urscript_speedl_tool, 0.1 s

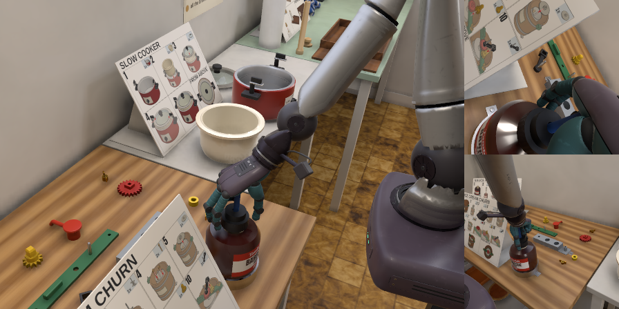R 55 642 713, 2 100 0, -95 2 -31, 69, tips 15 4 124, 23 88 125, 6 89 125, -10 40 66, -21 39 59. Base. Camera 795, 4 56 83, 100 -7 0

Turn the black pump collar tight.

speedl(in_tool([0.000, -0.009, 0.004, 0.04, 0.00, -1.88]), a=5)
rq_move(72)
set_thumb([0.000, 0.000, 0.000])
set_index([0.000, 0.000, 0.000])
set_middle([0.000, 0.000, 0.000])
set_ring([0.000, 0.000, 0.000])
set_little([0.000, 0.000, 0.000])
set_base([0.000, 0.000, 0.00])
